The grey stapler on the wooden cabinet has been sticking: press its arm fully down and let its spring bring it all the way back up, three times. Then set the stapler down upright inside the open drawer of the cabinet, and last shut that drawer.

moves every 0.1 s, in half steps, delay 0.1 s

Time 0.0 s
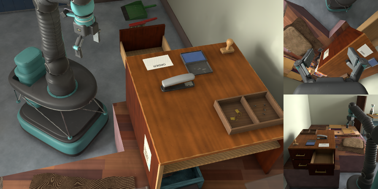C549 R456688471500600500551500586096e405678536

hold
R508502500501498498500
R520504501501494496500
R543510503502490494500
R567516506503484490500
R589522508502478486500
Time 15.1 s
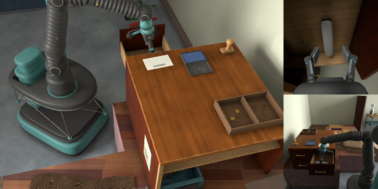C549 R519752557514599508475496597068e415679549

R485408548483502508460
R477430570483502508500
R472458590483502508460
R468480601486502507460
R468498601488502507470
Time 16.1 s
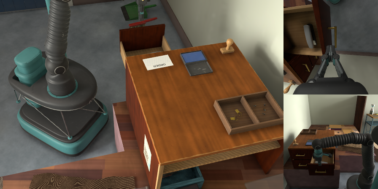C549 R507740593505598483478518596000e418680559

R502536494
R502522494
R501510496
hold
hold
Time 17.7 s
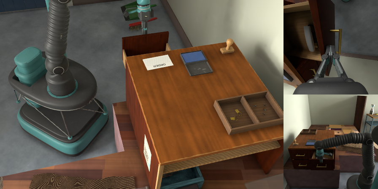C549 R514747567507596473478528593000e418680554

R525502401483502495500
R525500401483500495500
R523500409485500496500
R521500416485500496500
R516500434488500497500
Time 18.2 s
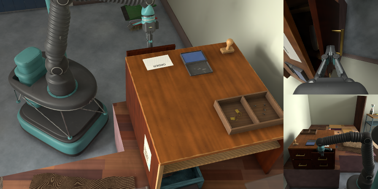C549 R520748542510591459480542588000e420680551

R511500451492500498500
R507500465494500498500
R508500471
R506500479
R505500483
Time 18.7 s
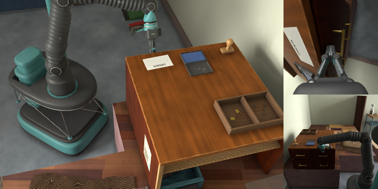C549 R523748531512588455480547586000e421681550

hold
R503500490
hold
hold
R500496500
R496492514498502499540
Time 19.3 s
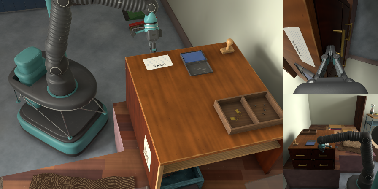C549 R523748530512589455480546586000e421681550

R490482537498502499540
R485474562500500500540
R482458574500498500540
R482444574500498500540
R485438564502500501540
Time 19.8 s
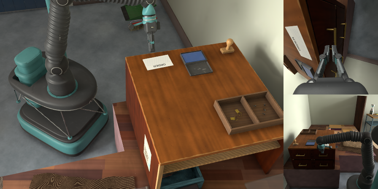C549 R520741543512588454480547586025e418680552

R486442552502500501540
R491458535500500500540
R494474521500500500527
R498490508
hold
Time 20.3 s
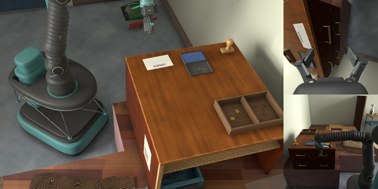C549 R517729553512588454480547586096e417680554

hold
R500500500
hold
hold
hold
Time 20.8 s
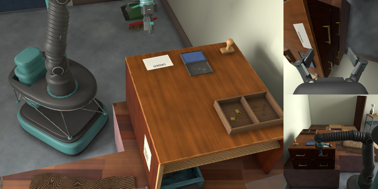C549 R517729553512588455480547586096e417680554

hold
hold
hold
hold
hold
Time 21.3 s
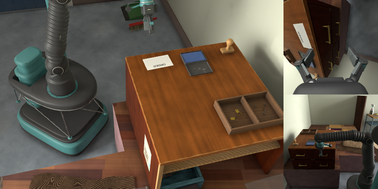C549 R517729553512588455480547586096e417680554

done
